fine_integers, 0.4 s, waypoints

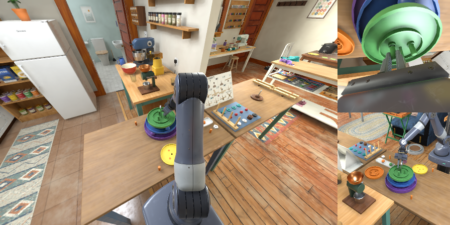R 586 -186 155, 47 16 -87, -31 95 0, 14. Base. Head -30 42. Camera 14 111 749, 64 -37 -67, -49 -87 0
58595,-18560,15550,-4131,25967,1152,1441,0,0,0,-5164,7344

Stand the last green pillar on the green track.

58653,-18529,14294,-4140,25964,1153,23,-4,-2,1,-5158,7345
